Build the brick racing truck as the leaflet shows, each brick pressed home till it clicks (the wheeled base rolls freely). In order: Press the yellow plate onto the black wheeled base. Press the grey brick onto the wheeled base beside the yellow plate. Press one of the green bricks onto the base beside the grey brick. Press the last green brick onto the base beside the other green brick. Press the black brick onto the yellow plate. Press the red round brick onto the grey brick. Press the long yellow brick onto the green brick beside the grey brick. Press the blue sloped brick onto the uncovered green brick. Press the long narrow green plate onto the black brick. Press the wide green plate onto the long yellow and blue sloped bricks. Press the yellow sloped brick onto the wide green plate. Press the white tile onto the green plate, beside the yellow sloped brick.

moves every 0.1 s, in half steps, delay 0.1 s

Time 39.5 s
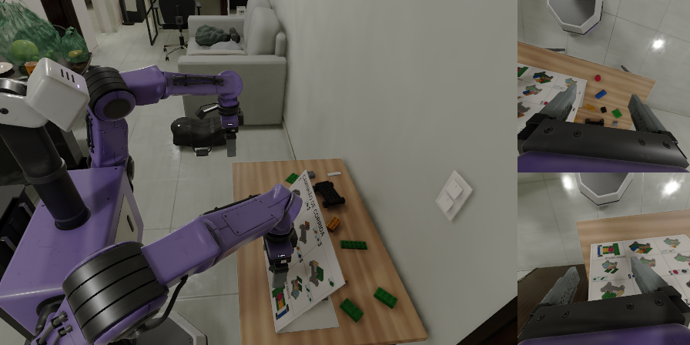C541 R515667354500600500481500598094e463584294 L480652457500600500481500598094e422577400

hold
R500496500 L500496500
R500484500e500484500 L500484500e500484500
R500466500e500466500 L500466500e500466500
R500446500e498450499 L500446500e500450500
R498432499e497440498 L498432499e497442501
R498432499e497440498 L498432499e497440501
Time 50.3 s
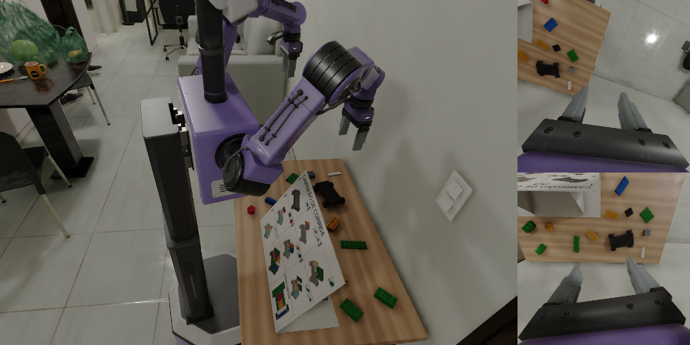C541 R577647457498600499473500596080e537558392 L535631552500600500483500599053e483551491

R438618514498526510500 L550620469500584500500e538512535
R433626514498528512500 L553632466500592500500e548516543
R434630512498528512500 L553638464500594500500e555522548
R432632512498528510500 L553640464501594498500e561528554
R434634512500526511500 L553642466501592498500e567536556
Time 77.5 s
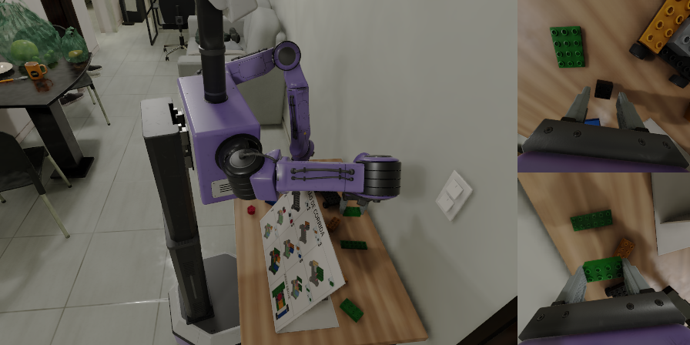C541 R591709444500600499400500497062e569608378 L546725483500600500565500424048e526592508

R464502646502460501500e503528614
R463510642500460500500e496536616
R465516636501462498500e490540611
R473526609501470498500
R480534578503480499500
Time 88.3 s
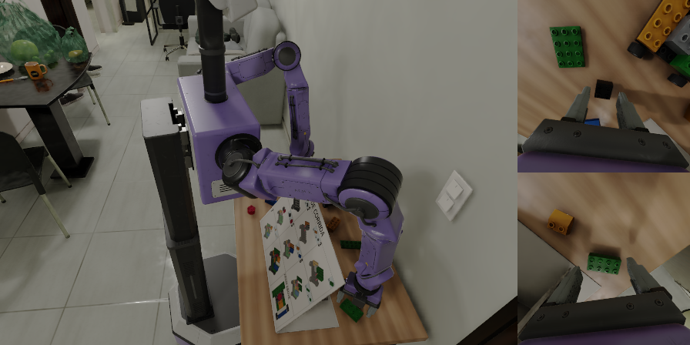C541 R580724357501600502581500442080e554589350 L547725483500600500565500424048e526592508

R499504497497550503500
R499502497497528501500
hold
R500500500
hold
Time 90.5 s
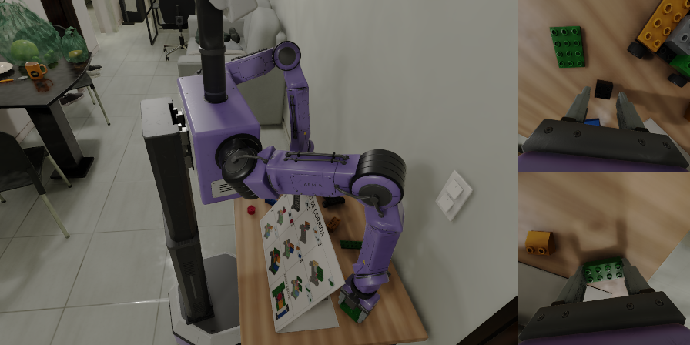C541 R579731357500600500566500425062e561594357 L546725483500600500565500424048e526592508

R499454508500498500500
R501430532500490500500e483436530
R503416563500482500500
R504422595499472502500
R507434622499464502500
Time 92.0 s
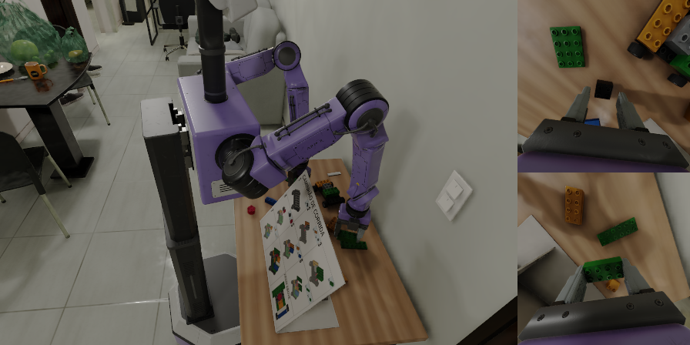C541 R583710419500600499598500481062e557578400 L546725483500600500565500424048e526592508

R507496651502454501500
R509498652502456501500
R509500652502454501500
R507502651503454499500
R506508649501456498500e502556560
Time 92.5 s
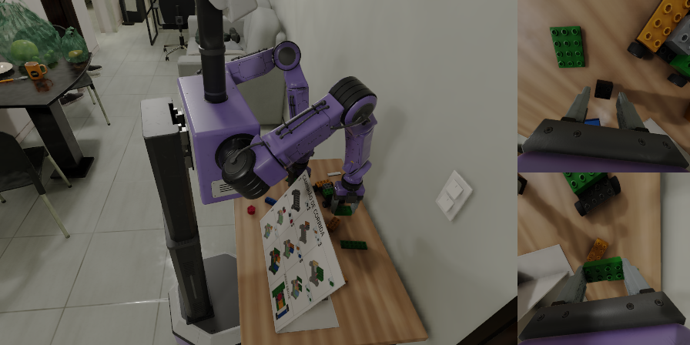C541 R585710445500600500600501508062e556584413 L546725483500600500565500424048e526592508

R507514641501458498500e502564558
R504526612500466500500
R506536579502476501500
R503536544e508550518
R501530520e508534507
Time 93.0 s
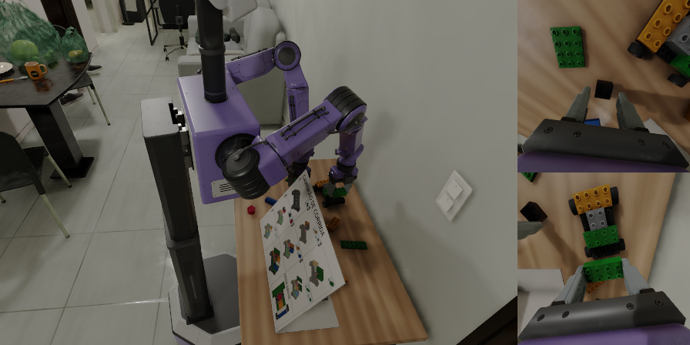C541 R586714468500600499595501532062e557596422 L546725483500600500565500424048e526592508

R502518507
R501512503
hold
hold
hold
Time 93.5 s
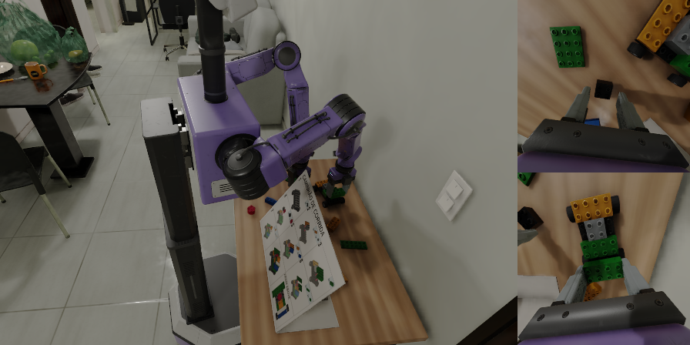C541 R586717469500600500594500533062e558599422 L546725483500600500565500424048e526592508

hold
R498508499
R496516499
R498522499
R497524501
R499522504
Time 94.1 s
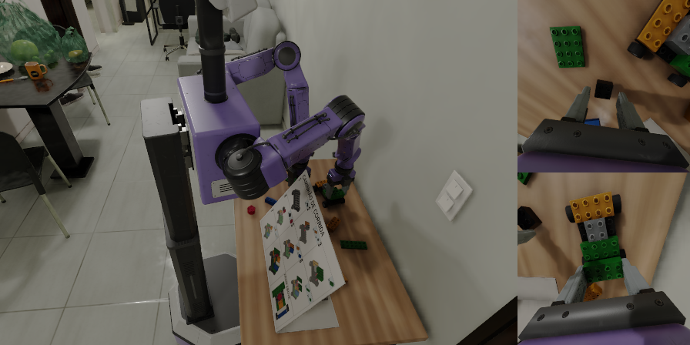C541 R586720469500600500594500533062e558601423 L546725483500600500565500424048e526592508

R498518506
R498512506
R498512506
R498512506
R499518504
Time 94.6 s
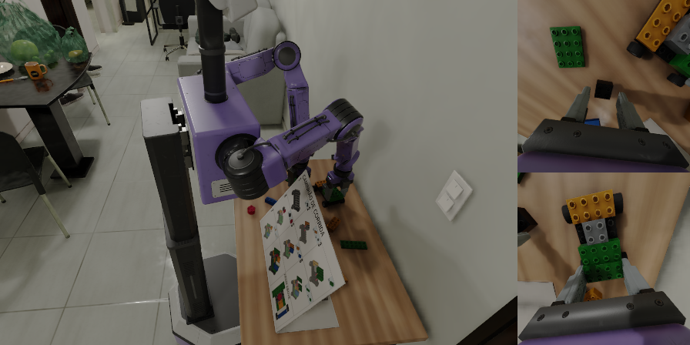C541 R586722470500600500594500533062e558603424 L546725483500600500565500424048e526592508

R499530504
R499544502
R500548500
R501544498
R506504502
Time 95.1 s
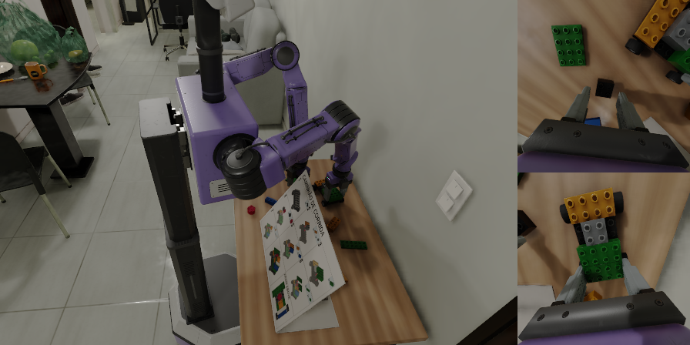C541 R585723471500600500594500533062e557605425 L546724483501600500565500424048e526592508

R506504502500500500500
hold
hold
hold
hold
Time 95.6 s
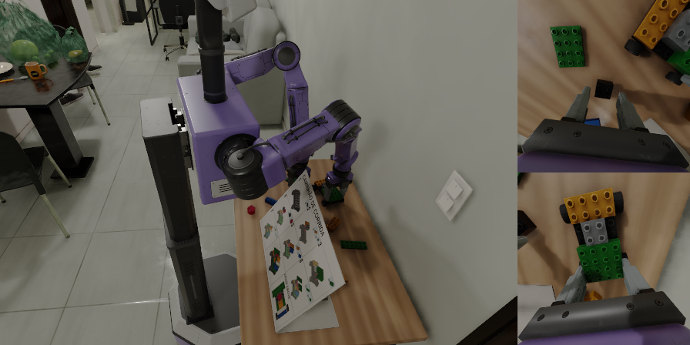C541 R585723471500600500594500533062e557604425 L546725483500600500565500424048e526592508

R503502499
R501500498
hold
hold
hold
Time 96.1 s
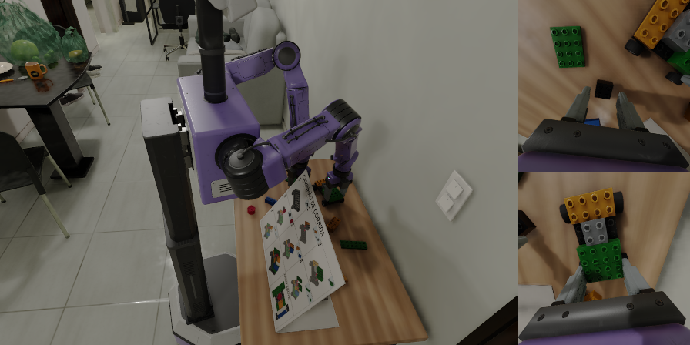C541 R586723471500600500594500533062e557604425 L546725483500600500565500424048e526592508

hold
R500498500500500500512 L500504500
L502516501
L503530503
L503538503
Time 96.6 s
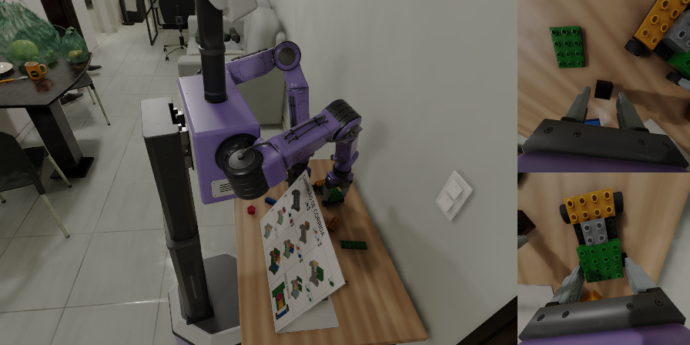C541 R586723471500600500594500533074e557604425 L547726483500600500565500424048e527593507

L504538501
hold
R500498500 L500514500500500500470
R499482497
R500464489500496500500
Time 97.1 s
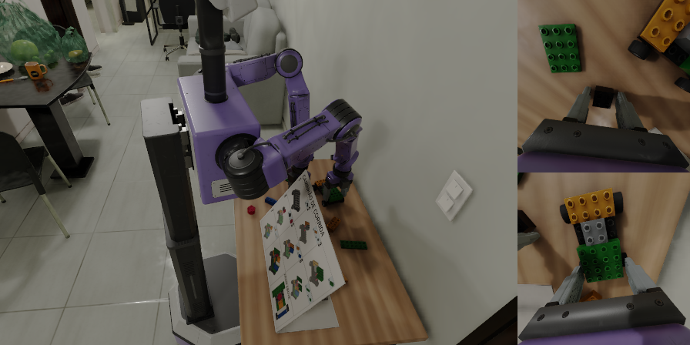C541 R586723471500600500594500533074e557603425 L547731484500600500565500424030e528597506

R500452464500486500500
R499452432500474500500
R499466397499460502500
R497482373499450502506e526450410 L500498500
R496500358499446502500e530464400 L502476501
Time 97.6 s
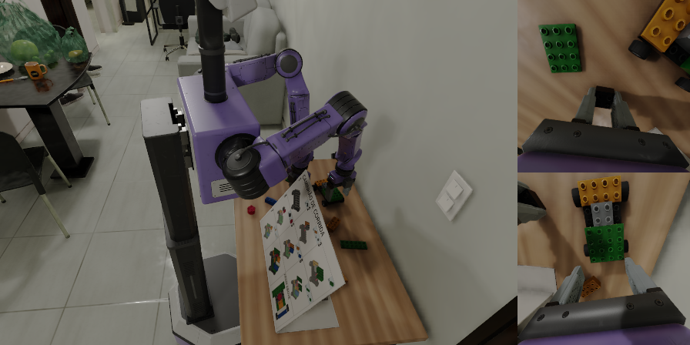C541 R586715458500600500587500549074e559593416 L547731484500600500565500424030e528597506

R496512354499444502500 L506450502500494500500
R496524358500446500500 L523422508500476500500
R495534373500450500500 L539408514500452500500
R496542405500462500500 L562416522500426500500
R497544439 L582434527500408500500
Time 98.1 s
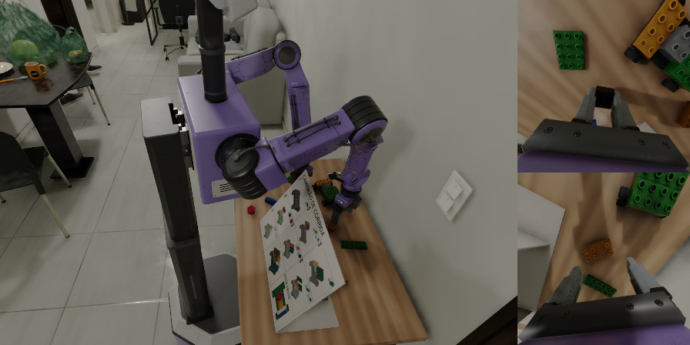C541 R585720433500600501566499575080e564591399 L552718486500600501578500438030e524588511

R498536470497488501500 L593454531500396500500
R500526487 L598470534498390499500
L598482534498388499500
R500506500500500500500 L593494532498392499500
L578508526500410500500
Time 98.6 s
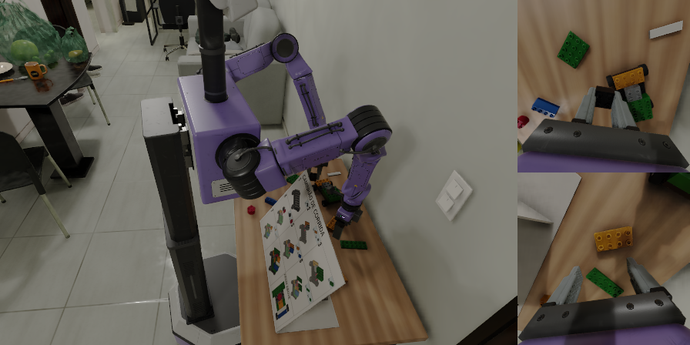C541 R585724429500600500562501579080e565594399 L570712492500600500600500503030e525590513

L559520519500432500500
L536526511500460500500
L519524507
L506518502
L501512503
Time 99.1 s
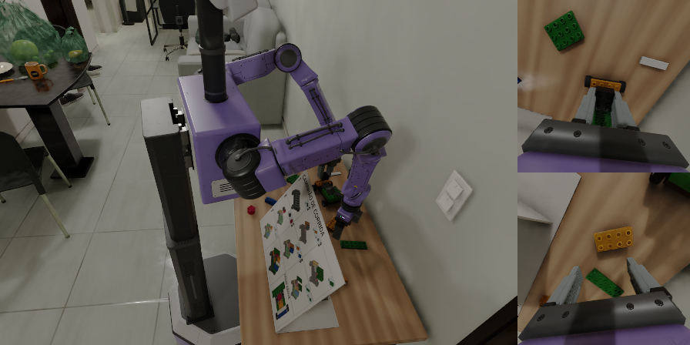C541 R585725429499600500562500579080e565594398 L577716494500600500594500533030e527596511

hold
hold
hold
hold
L500508500
L501518498
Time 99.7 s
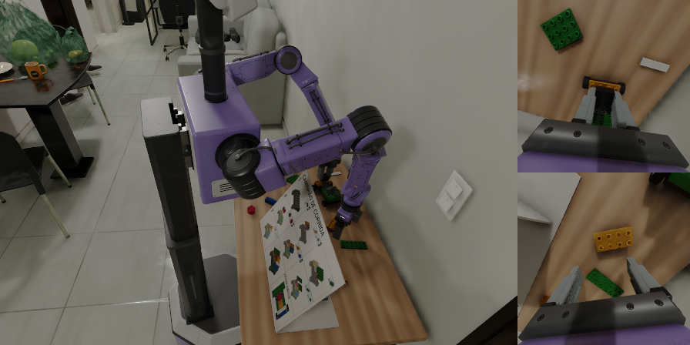C541 R585725429499600500562500579080e565594398 L577717494500600500594500533030e527597511

L503522497
L504520495
L502514494
L502512494501498498500
L502512494
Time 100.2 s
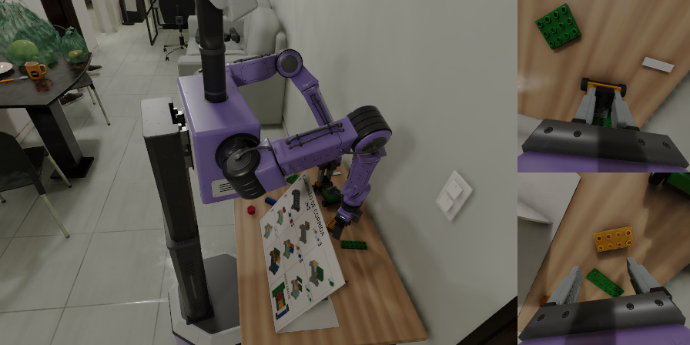C541 R585725429499600500562500579080e565594398 L578720494500600500594500533030e528600510

L501514496
L501522498
L500528500
L500528500
hold
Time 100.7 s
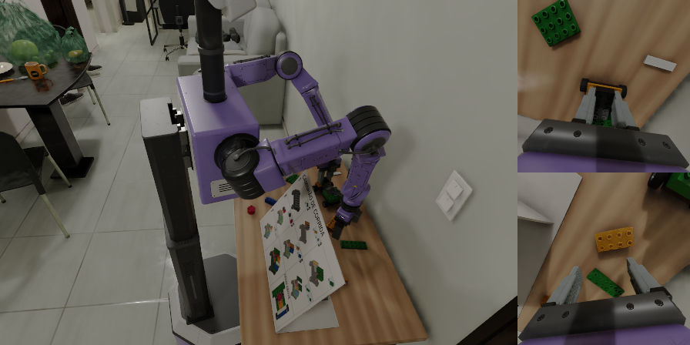C541 R585724429500600500562500579080e565594399 L578721493501600500594499534030e529601510

L499516502
L499506502
L499504502
hold
hold
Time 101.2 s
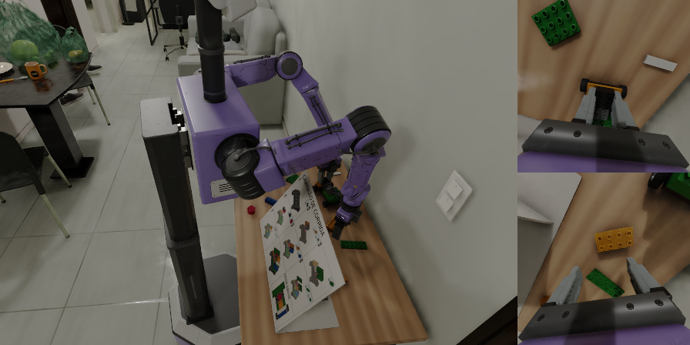C541 R585725429500600500562500579080e565594398 L578721493501600500594499534030e529601510

hold
L500500500
hold
hold
hold
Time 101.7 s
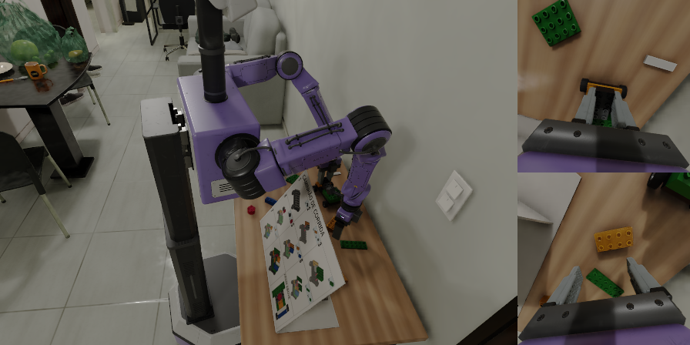C541 R585725429499600500562500579080e565594398 L578721493501600500594499534030e529600509

L500500500500500500512
L500502500
hold
L496488501
L492468497
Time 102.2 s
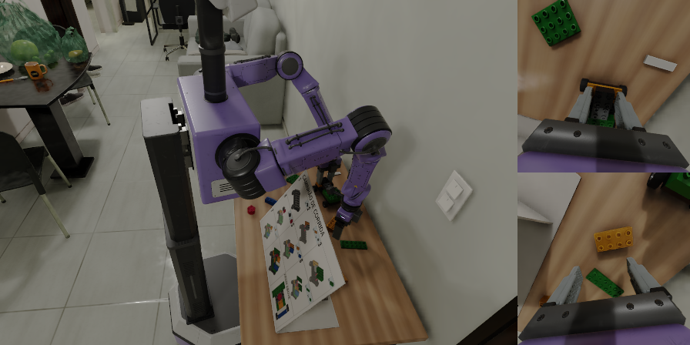C541 R585725429499600500562500579080e565594398 L578722493500600500594499534042e529600509

L471452487502496501500
L444446473504490501500
L411454459505484504500
L391466450507480505500e470426449
L404480459505482504500e479452482
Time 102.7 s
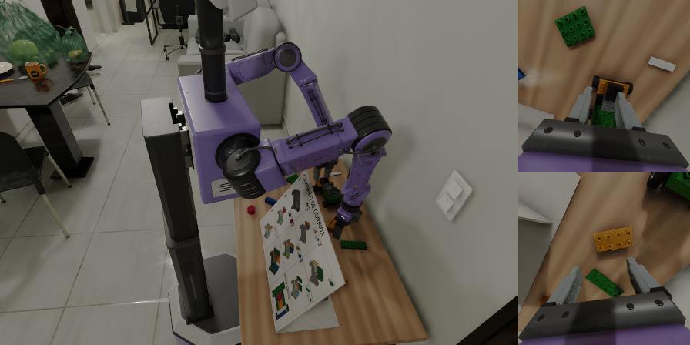C541 R585725429499600500562500579080e565594398 L567713488500600502592499540042e525588504

L437492475e489482524
L470498489e500510566
Le504528589
Le504542601
Le502556607
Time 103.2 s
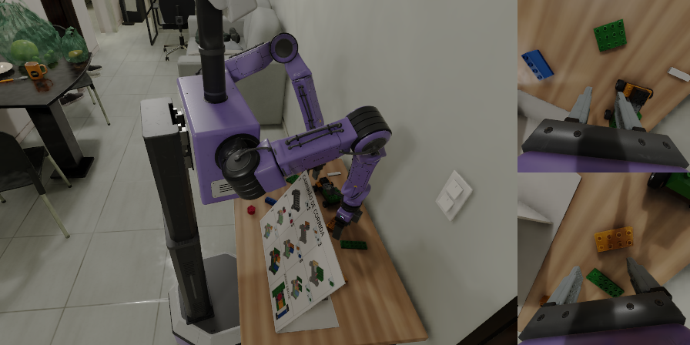C541 R585725429499600500562500579080e565594398 L559712484498600503590500544042e524588513

Le497568609
Le490578611
Le485590605
Le479600599
L489500496503496499506e477590581
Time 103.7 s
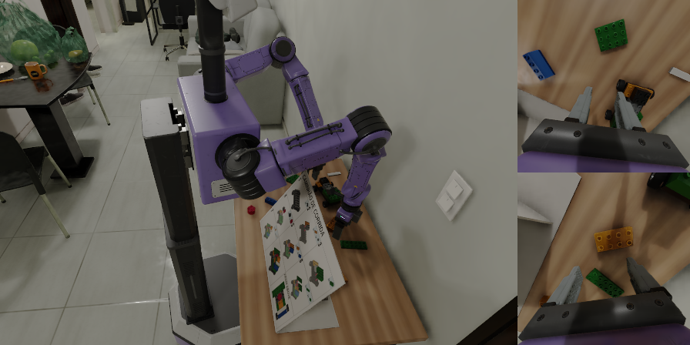C541 R585725429499600500562500579080e565594398 L559712484498600503590500544042e522603534

L452500480504490499500e486556546
L412500460506484502500e495516513
L384502445506478502500e508492484
L371504438507476505500e515480469
L367506439507476505500e521482454
